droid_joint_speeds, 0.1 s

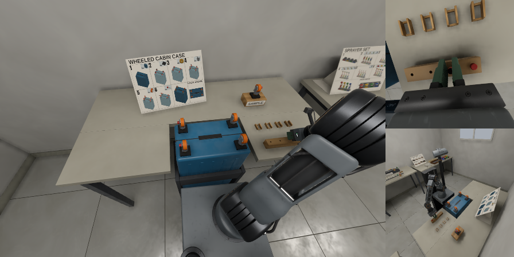R joints 61 21 114 44 40 -96, 353 -358 62, 50 1 -86, 3 -100 0, 13. Torso joints 389. Base. Head -5 52. Camera 15 159 609, 61 -6 -79, -9 -100 0

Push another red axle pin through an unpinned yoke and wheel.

[-0.04, -0.22, -0.08, -0.29, 0.19, 0.42, 1.00, 0.000, 0.000, 0.000, 0.00, 0.00, 0.00]
